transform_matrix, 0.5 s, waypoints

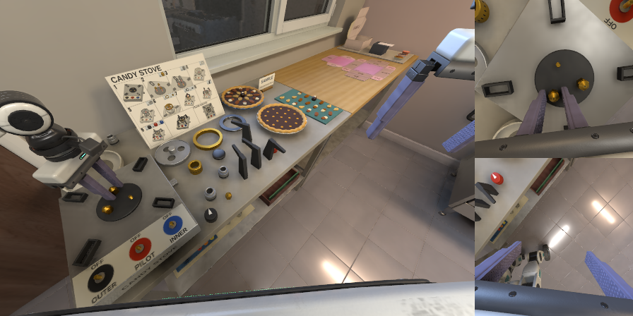R 360 -370 282, 0 0 -100, -34 -94 0, 128. L 404 340 84, 0 0 -100, -99 12 0, 31. Base. Camera 147 -5 495, 65 -5 -76, -7 -100 0
right matrix: 0.941 -0.339 0.002 0.360 -0.339 -0.941 0.001 -0.370 0.002 -0.002 -1.000 0.282; gripper: 0.128
left matrix: -0.117 -0.993 0.001 0.404 -0.993 0.117 -0.003 0.340 0.003 -0.002 -1.000 0.084; gripper: 0.031
base: 0.000 0.000 0.000

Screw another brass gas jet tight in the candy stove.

right matrix: 0.946 -0.323 0.002 0.360 -0.323 -0.946 -0.001 -0.370 0.003 0.000 -1.000 0.282
left matrix: -0.021 -1.000 0.002 0.404 -1.000 0.021 -0.003 0.341 0.003 -0.002 -1.000 0.083; gripper: 0.000
